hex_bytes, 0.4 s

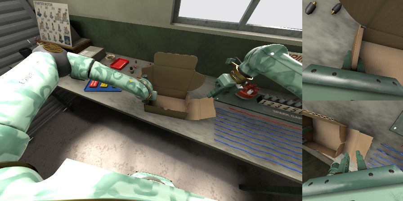R 295 365 324, -29 95 11, 93 25 26, 20. L -13 486 408, 13 86 50, 97 -1 -23, 9. Base. Camera 510, 0 78 62, 100 0 0

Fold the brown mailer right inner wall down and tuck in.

7B09CC760897966D0CFED800800800800800800EE0800800800
